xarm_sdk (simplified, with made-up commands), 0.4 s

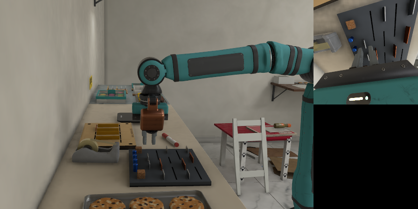R 588 -207 81, 0 -1 -100, -94 34 0, 18. Base. Camera 999 682 404, -43 -88 -20, -90 43 3
arm.set_servo_cartesian([587.9, -207.2, 80.5, -179.9, -0.3, -109.9])
arm.set_gripper_position(137)
base.move(0.0, 0.0, 0.0)

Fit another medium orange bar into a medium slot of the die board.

arm.set_servo_cartesian([576.5, -141.0, 64.1, -179.9, -0.3, -110.4])
base.move(-0.1, 0.2, 0.0)
